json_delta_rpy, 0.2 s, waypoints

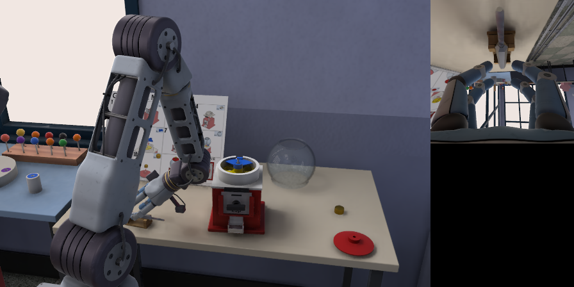R 684 68 57, 8 76 -64, -99 11 1, 32, tips 18 -24 147, 18 24 147, -18 24 146, -18 -24 147. Base. Camera -308 -373 728, 89 18 -41, 19 -98 -1

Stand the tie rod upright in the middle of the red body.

{"arm": {"position": {"x": -0.4, "y": 0.0, "z": -13.0}, "rotation": {"roll": -0.1, "pitch": -0.1, "yaw": 0.0}, "grip": 0.25, "thumb": {"thumb_x": 0.0, "thumb_y": -0.4, "thumb_z": 0.0}, "index": {"index_x": 0.0, "index_y": -0.1, "index_z": 0.1}, "middle": {"middle_x": 0.0, "middle_y": 0.5, "middle_z": 0.7}, "ring": {"ring_x": 0.0, "ring_y": 0.5, "ring_z": -0.2}}, "base": {"forward": 0.0, "left": 0.1, "turn_left": 0.0}}
